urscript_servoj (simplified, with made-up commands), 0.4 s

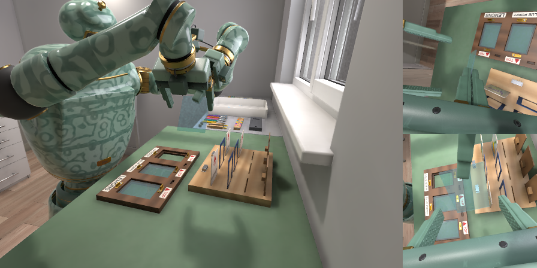R joints 115 16 -66 62 157 -119 -16, 596 -13 260, -22 57 -79, 93 37 1, 91. L joints 104 25 -49 83 147 -117 -62, 572 52 261, -11 -65 -75, -29 74 -60, 1. Torso joints 143. Base. Camera 926 -443 377, -53 78 -34, 82 57 2
right: servoj([2.0141, 0.2738, -1.1480, 1.0900, 2.7433, -2.0743, -0.2710])
right: rq_move(44)
left: servoj([1.8082, 0.4428, -0.8617, 1.4572, 2.5622, -2.0436, -1.0886])
left: rq_move(254)
set_torso([0.143])
set_base([0.000, 0.000, 0.0000])

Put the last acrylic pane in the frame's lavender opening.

right: servoj([1.9860, 0.2436, -1.1422, 1.1488, 2.6714, -1.9960, -0.2568])
right: rq_move(56)
left: servoj([1.8080, 0.4436, -0.8617, 1.4578, 2.5618, -2.0425, -1.0873])
left: rq_move(255)
set_base([0.000, 0.000, -0.0004])
